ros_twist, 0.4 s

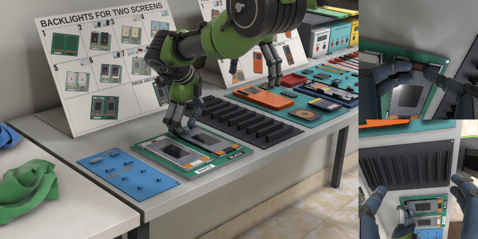R 438 -97 939, 0 0 -100, -100 -1 0, 115, tips 0 -66 146, 12 65 147, -12 65 147. L 498 67 815, 2 -8 -100, 15 -98 8, 16, tips 0 16 130, 12 -18 130, -12 -15 130. Base. Camera -379 924 1366, 67 -63 -39, -68 -73 3

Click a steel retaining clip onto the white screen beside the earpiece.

right_twist: {linear: {x: 0.000, y: 0.000, z: 0.000}, angular: {x: 0.00, y: 0.00, z: 0.00}}
right_gripper: {position: 0.115}
right_thumb: {thumb_x: 0.000, thumb_y: 0.000, thumb_z: 0.000}
right_index: {index_x: 0.000, index_y: 0.000, index_z: 0.000}
right_middle: {middle_x: 0.000, middle_y: 0.000, middle_z: 0.000}
left_twist: {linear: {x: 0.002, y: 0.074, z: 0.053}, angular: {x: 0.00, y: 0.01, z: -0.05}}
left_gripper: {position: 0.010}
left_thumb: {thumb_x: 0.000, thumb_y: -0.007, thumb_z: -0.004}
left_index: {index_x: 0.000, index_y: 0.007, index_z: 0.000}
left_middle: {middle_x: 0.000, middle_y: 0.005, middle_z: -0.002}
cmd_vel: {linear: {x: 0.000, y: 0.000}, angular: {z: 0.000}}
